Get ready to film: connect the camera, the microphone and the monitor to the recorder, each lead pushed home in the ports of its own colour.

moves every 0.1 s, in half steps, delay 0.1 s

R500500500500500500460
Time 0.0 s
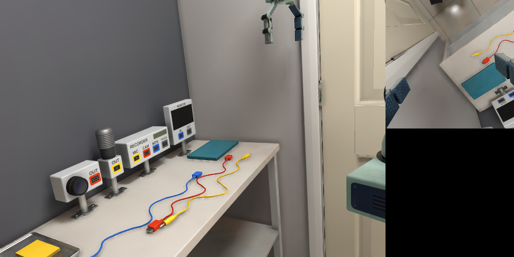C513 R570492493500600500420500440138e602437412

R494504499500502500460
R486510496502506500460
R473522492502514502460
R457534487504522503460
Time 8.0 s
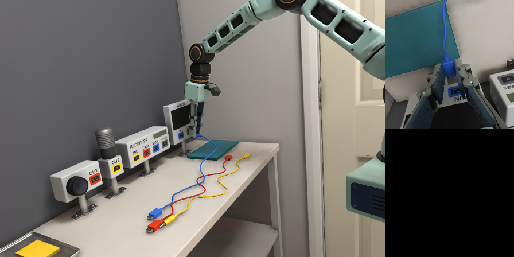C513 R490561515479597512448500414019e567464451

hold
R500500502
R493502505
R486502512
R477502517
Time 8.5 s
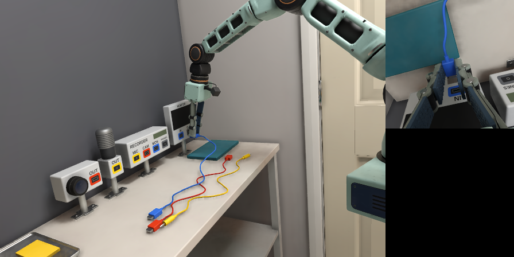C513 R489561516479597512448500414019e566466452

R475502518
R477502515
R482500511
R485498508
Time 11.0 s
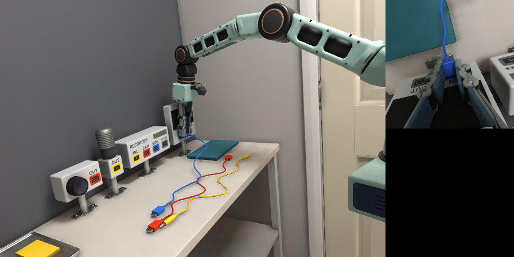C513 R480561522483598510448500414019e556481458

R495502503505500509500
R500502500
R502502498
R502502498502500500500
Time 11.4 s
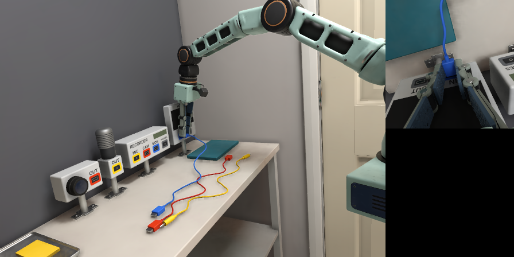C513 R480561522480597512448499414019e559476456

hold
hold
R502500498498500498511
hold
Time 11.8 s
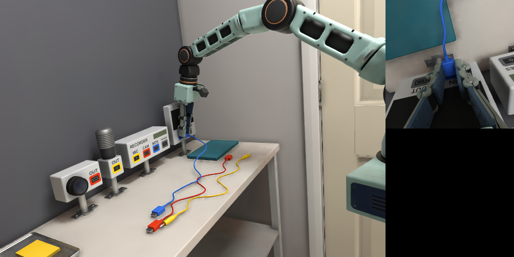C513 R480561522480597512448500414021e559475456

hold
R500500500
R502498500
R507490497
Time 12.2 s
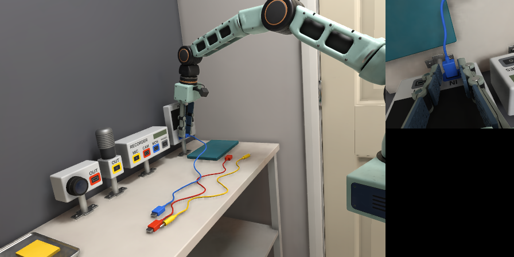C513 R481561522480597512448500414031e559476456

R513478492
R521468485
R532464475500496500500
R546466463500490500500
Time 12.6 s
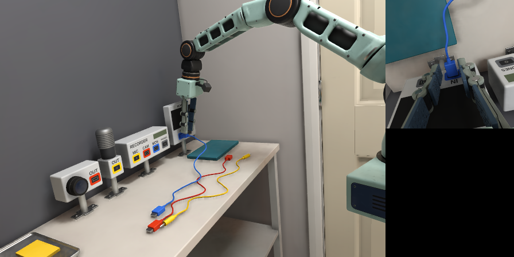C513 R485555518480597512449500414031e564468453

R541476446500480500500
R516490424500470500500
R494502410498466500506
R480510410498464500500
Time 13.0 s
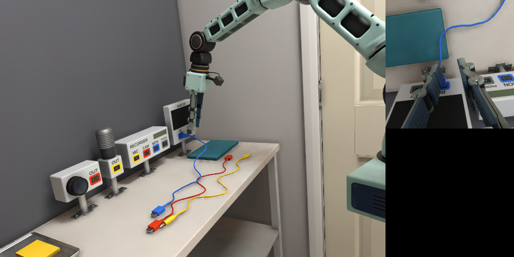C513 R490552503477597508467500406032e572458446

R474512411500464500500
R472512411500464498500
R472510411498464498500
R473512415498464500500
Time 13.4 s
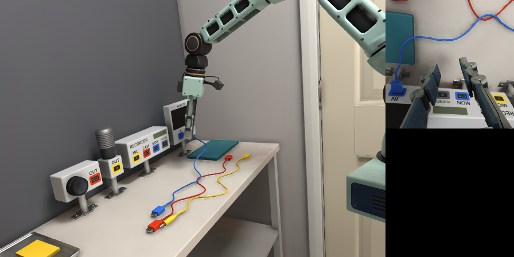C513 R484554484477597502494501400037e572455442

R471512412498464500500
R471512412500464500500
R471512412500464500500
R473512413498464500500
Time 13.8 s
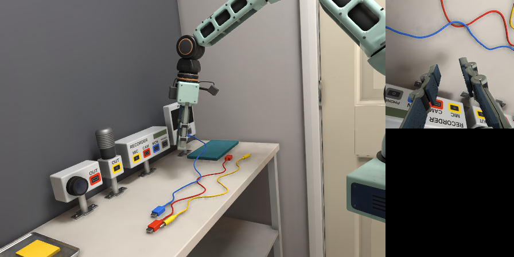C513 R478557464477597496521501402037e570454439

R473510413498464500500
R473512413500464502500
R473514413500464502500
R472514411498464500500
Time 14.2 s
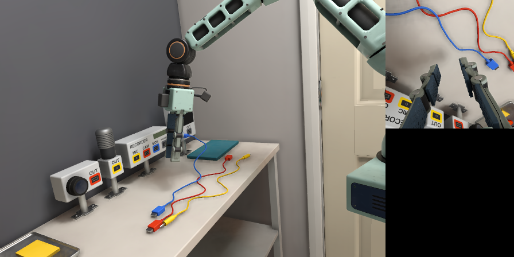C513 R472560445479597489547501412037e566455437

R471516414498464500500
R474520419500464500500
R480524434500464500500
R481526442500464500500
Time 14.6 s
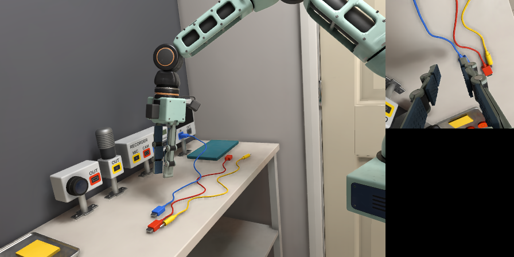C513 R467564428483597484569500427037e559459436

R485528455500466502500
R489526466498470502500
R494522477498476500500
R497516483500484500500
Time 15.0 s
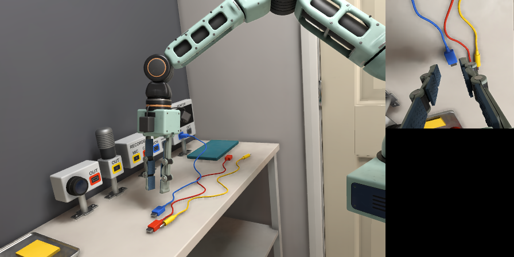C513 R465569420487597480583500445037e554465437

R498508490500492500500
hold
hold
R500500500
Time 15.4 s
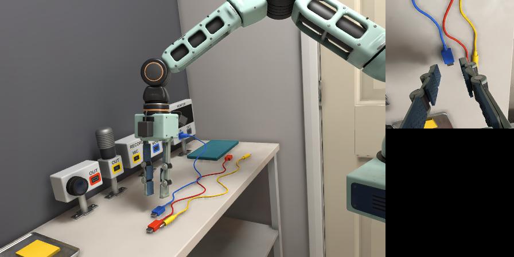C513 R464570419488597479585500448037e553466437

hold
R500506500500500500494
R500514502
R500526502
R500536502
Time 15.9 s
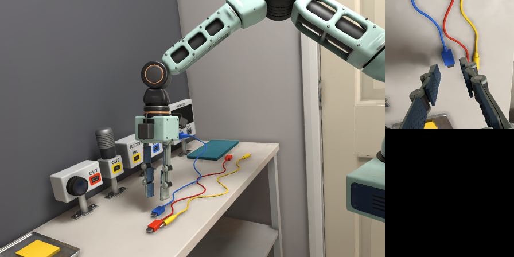C513 R464573419488597479585500448037e552467438

R500538502
R500534500500498502500
R500526500
R500516500
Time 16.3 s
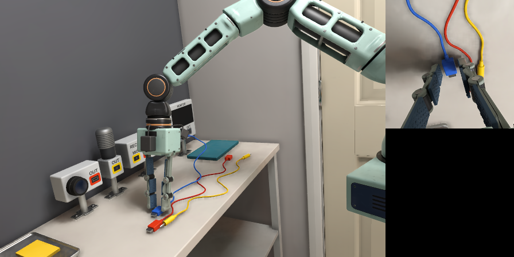C513 R464581419487597479586500449031e550470439

R500510500
hold
R500504500500502500469
hold
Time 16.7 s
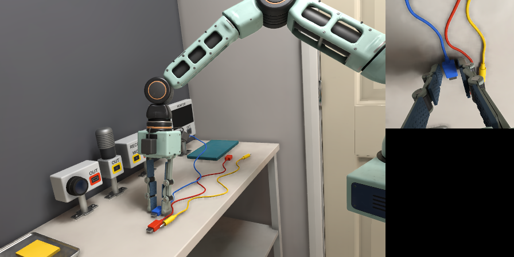C513 R464581419487597479586500448029e550470439

R500504500500500500500
hold
hold
hold
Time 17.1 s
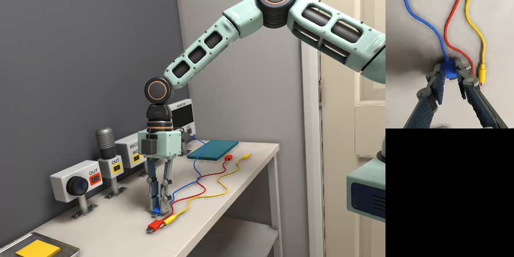C513 R464581419487597479586500448020e550470439

hold
hold
R500496502
R499486504
R501472506500502500500
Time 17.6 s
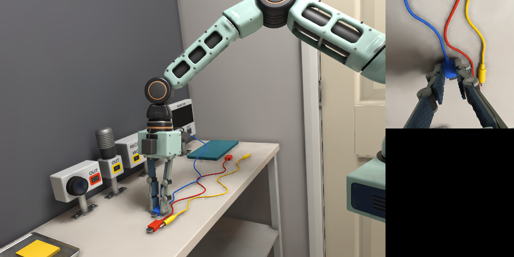C513 R464581419487597479586500448019e550470439

R503458509500508500500
R504444513500518500500
R505434519500526500500
R506426523500532500500
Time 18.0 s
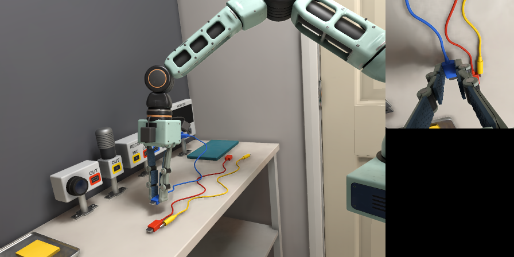C513 R465571422485597480580500441019e555463437

R508420526500536500500
R508418530500538498500
R509422534500538498500
R513432547500538500500
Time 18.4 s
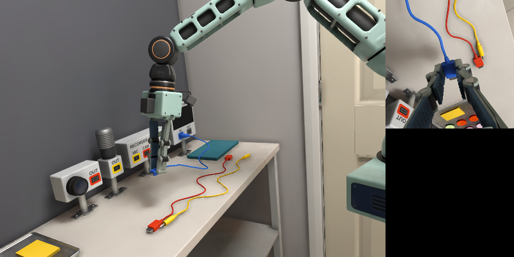C513 R466554428481597485561500421019e563455432

R517440559500538500500
R521456570498538500500
R520470578500538500500
R523486583500536500500
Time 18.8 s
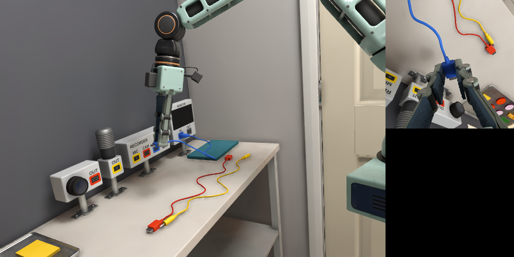C513 R470542441477597491536499407019e570450430

R523494583500536500500
R519506584500538500500
R513516583500538500500
R508530580502538500500
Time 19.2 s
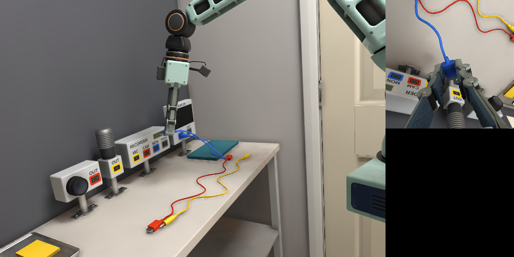C513 R475542459475597497509499400019e571451433

R502538577502538500500
R494544562502538500500
R488548551502538500500
R486548538500538500500
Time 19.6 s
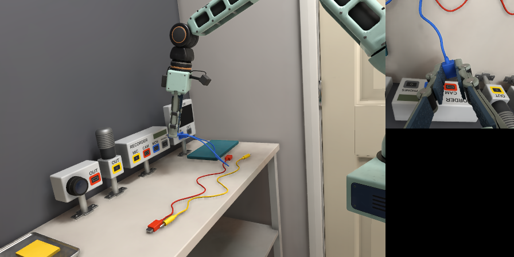C513 R474550475476597504480499402019e566455437

R485542530500536500500
R486534522502532500500
R489526517502528500500
R494518513502522500500
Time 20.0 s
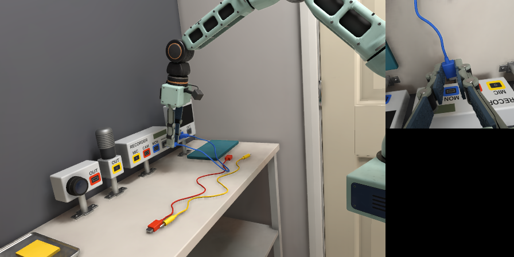C513 R471559481478597510456500410019e560460437

R496512510500512502500
R497506504500506502500
hold
hold
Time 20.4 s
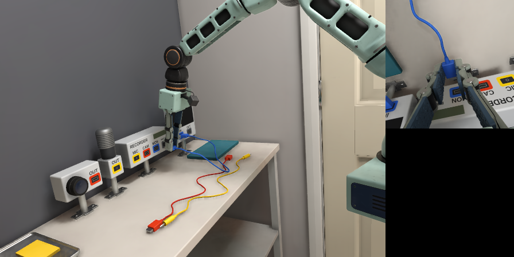C513 R470561483478597512448499415019e558460437

hold
R491502505
R482504509
R475506514500500498500
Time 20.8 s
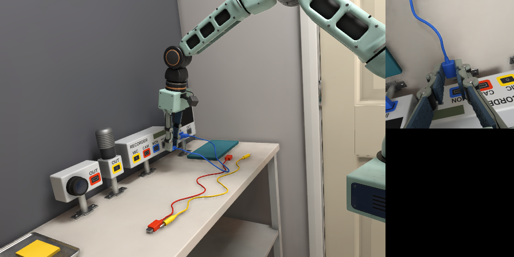C513 R469561483478597512448499415019e557462437

R473502516
R477502515
R482500513
R486500510
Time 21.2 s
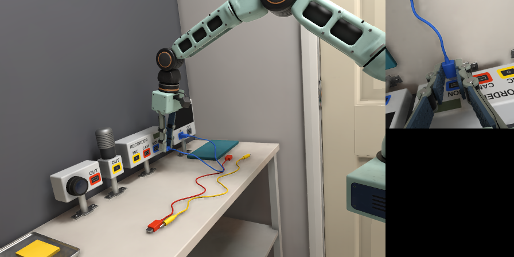C513 R464562486479597513448500415019e553467439

R487500506
R489500504
R491498507
R487500508
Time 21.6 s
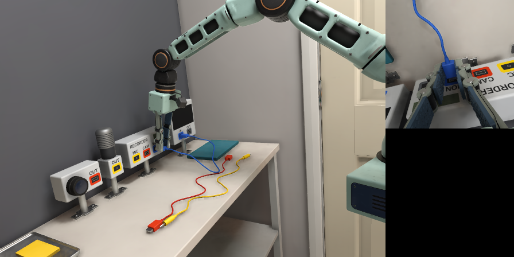C513 R462562487480597513448500415019e551469440

R482500511
R478500513
R473502516
R469502519
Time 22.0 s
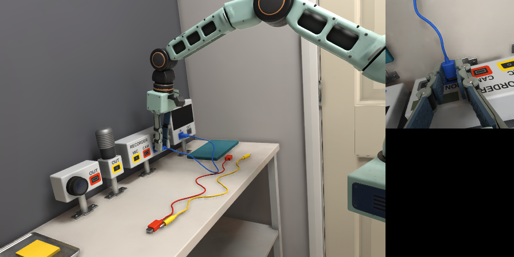C513 R461562488482598511448500415019e549473441

R464502521
hold
R469502519
hold
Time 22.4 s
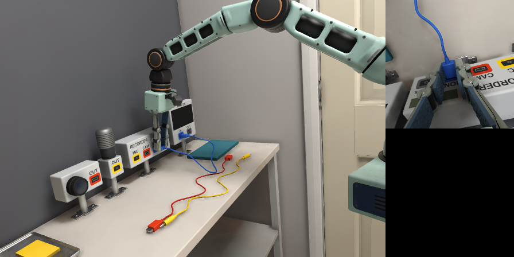C513 R460562489483598511448500415019e547475442

hold
R484502510
R495502503
R500502502
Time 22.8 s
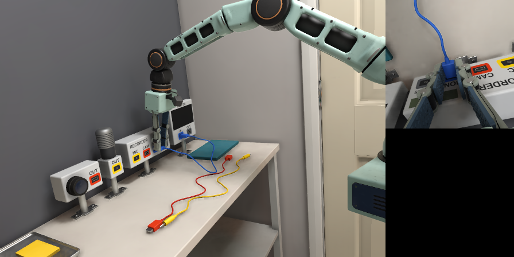C513 R460562489480597512448500415019e549472441

R502500500
R502500500
hold
hold
R502500500500500500511
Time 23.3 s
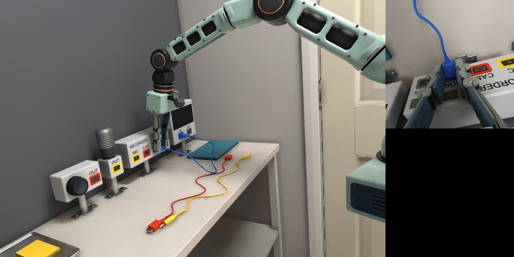C513 R460562489479597513448500415019e550470441

hold
hold
hold
R500498498
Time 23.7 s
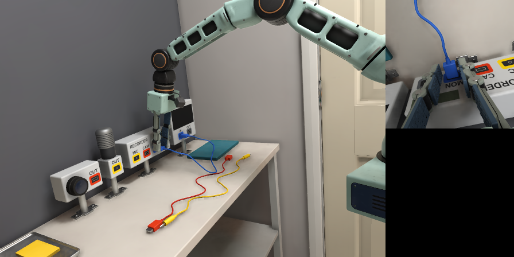C513 R461562489479597513448500415031e551470441

R503494496
R507488495
R511484494
R516478490500504500500
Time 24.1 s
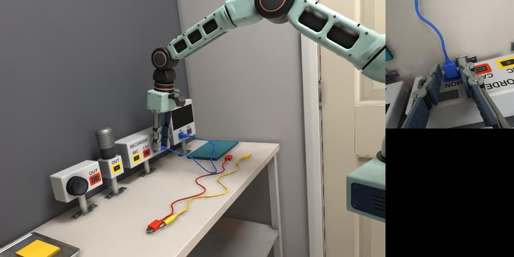C513 R462560488479597513448500415031e552468440

R520472487500512500500
R529470482500520500500
R540474478500530500500
R551484482500536500506
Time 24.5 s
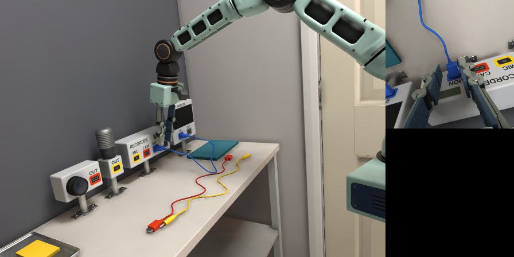C513 R467555485480597515439500421031e557460434

R562496493498538498500
R566506508498536498500
R564512516498536500500
R562514520500536500500
